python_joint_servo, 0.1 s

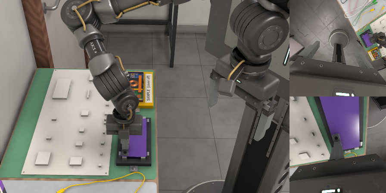R joints 71 36 -108 114 -69 -26 116, 388 -236 46, 0 0 -100, -77 64 0, 0. L joints 129 21 -93 129 -74 35 -157, 368 121 445, 0 0 -100, 0 -100 0, 110. Torso joints 865. Base. Camera 840 398 957, -48 -57 -67, -77 63 1
right.servo_j([1.242, 0.623, -1.881, 1.986, -1.203, -0.446, 2.019])
right.gripper.move(0.000)
left.servo_j([2.247, 0.367, -1.622, 2.259, -1.290, 0.605, -2.748])
left.gripper.move(0.110)
torso.move(0.865)
base.move(0.000, 0.000, 0.000)

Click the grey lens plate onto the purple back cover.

right.servo_j([1.237, 0.624, -1.882, 1.983, -1.199, -0.449, 2.013])
